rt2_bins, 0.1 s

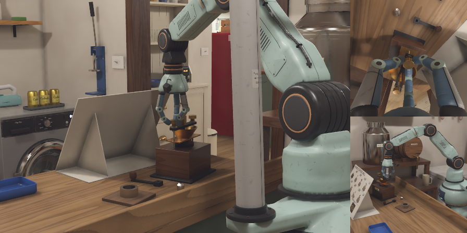R 580 34 191, 1 -1 -100, 94 35 0, 19, tips 0 -18 146, 15 9 146, -15 9 146. Base. Camera -760 713 457, 88 -45 -17, -45 -89 -1

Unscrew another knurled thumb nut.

0 128 127 128 127 128 172 247 128 128 128 128 128 128 128 128 128 128 128 128
